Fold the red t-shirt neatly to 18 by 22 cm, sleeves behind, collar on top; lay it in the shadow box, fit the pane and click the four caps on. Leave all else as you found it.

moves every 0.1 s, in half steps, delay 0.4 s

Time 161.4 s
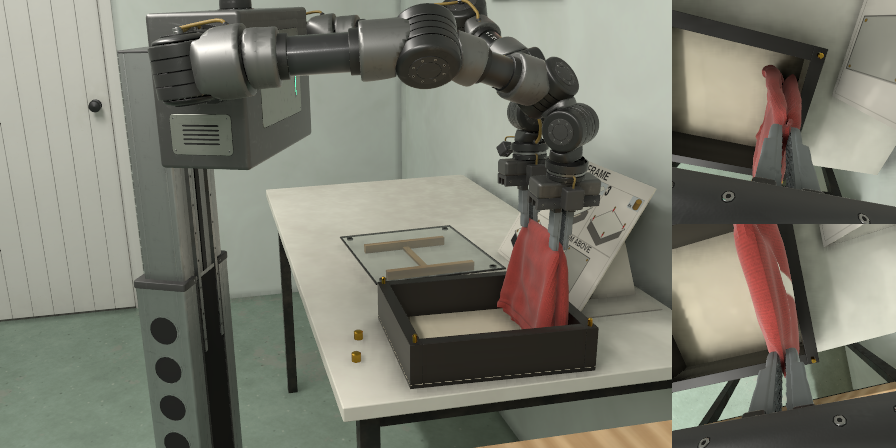C517 R598607556499600509599500512006e537517540 L594608590501600491599500513006e570513648

R504514499 L504516499
R500512500 L500512500
R496510501 L496508501
R492506499 L492504499
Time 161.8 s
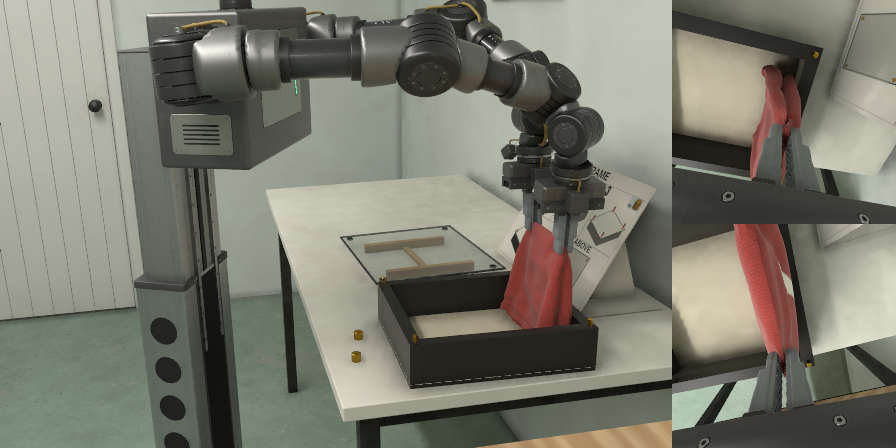C517 R600609557499600509599500513006e538521544 L596610590501600491599500513006e570515647

R484504498 L484502498
R477500495 L477502497
R469502494500500498500 L469502496500500498500
R463500495499500496500 L463502495499500496500
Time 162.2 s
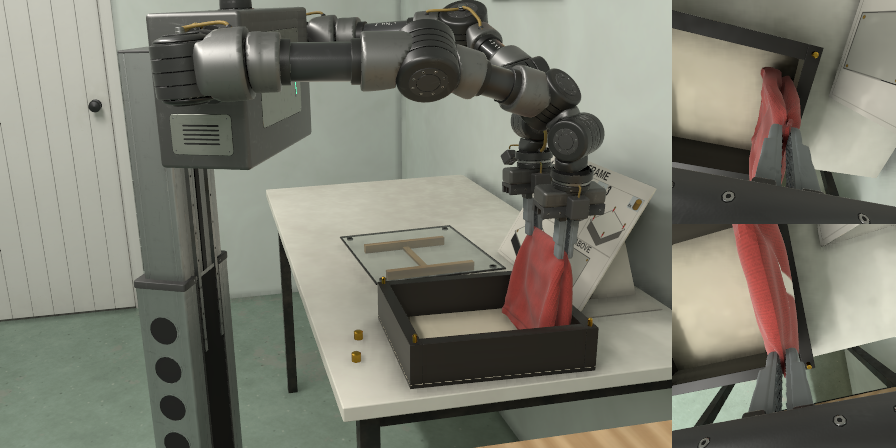C517 R600612557499600509599500513006e538523545 L596612590502600491599499512006e570516647

R459502495501500494500 L459502495501500494500
R457502496501500494500 L457504496
R455506494501500494500 L455506494501498496500
R453508494501500494500 L453510494501500494500
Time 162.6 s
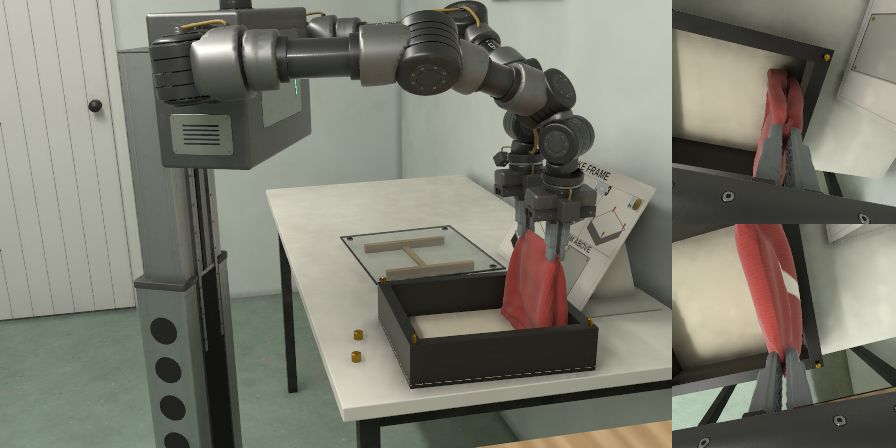C517 R596612556500600509599499513006e537520538 L591612589502600491599499512006e570517648

R453512494501500494500 L453514496501500494500e499502494
R455514496501500496500 L455516496501500494500e496500486
R457520496501500496500 L459518495e496504484
R459524495501500496500 L459522493499500494500e496514482
